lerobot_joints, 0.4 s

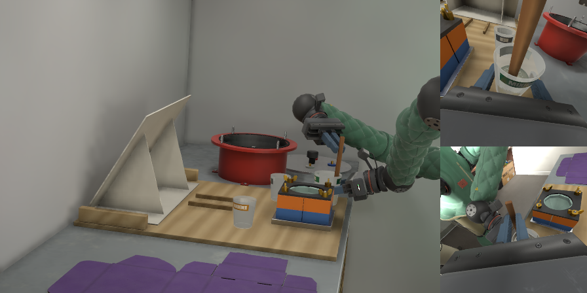R joints 30 76 -10 109 -30 88 -65, 578 -437 174, -18 91 -38, 98 20 1, 11. L joints 116 -15 -112 106 31 -72 -60, 600 -449 51, 82 -47 -32, -50 -87 0, 67. Torso joints 458. Base. Camera 1301 1446 576, -20 -96 -21, -98 19 7
{"right_j1.pos": 30.0, "right_j2.pos": 76.3, "right_j3.pos": -10.4, "right_j4.pos": 109.4, "right_j5.pos": -30.4, "right_j6.pos": 88.2, "right_j7.pos": -65.4, "right_grip.pos": 10, "left_j1.pos": 116.5, "left_j2.pos": -15.1, "left_j3.pos": -112.0, "left_j4.pos": 105.9, "left_j5.pos": 31.0, "left_j6.pos": -71.8, "left_j7.pos": -60.5, "left_grip.pos": 61, "t1.pos": 458.2, "forward.pos": 0.0, "left.pos": 0.0, "turn_left.pos": 0.0}

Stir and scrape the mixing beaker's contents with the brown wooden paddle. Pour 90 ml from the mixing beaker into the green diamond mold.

{"right_j1.pos": 37.6, "right_j2.pos": 70.7, "right_j3.pos": -14.3, "right_j4.pos": 100.6, "right_j5.pos": -34.2, "right_j6.pos": 95.1, "right_j7.pos": -64.5, "right_grip.pos": 0, "left_j1.pos": 116.6, "left_j2.pos": -15.2, "left_j3.pos": -111.9, "left_j4.pos": 106.1, "left_j5.pos": 30.9, "left_j6.pos": -72.1, "left_j7.pos": -60.4, "left_grip.pos": 58, "t1.pos": 458.6, "forward.pos": -0.2, "left.pos": -0.2, "turn_left.pos": -0.1}
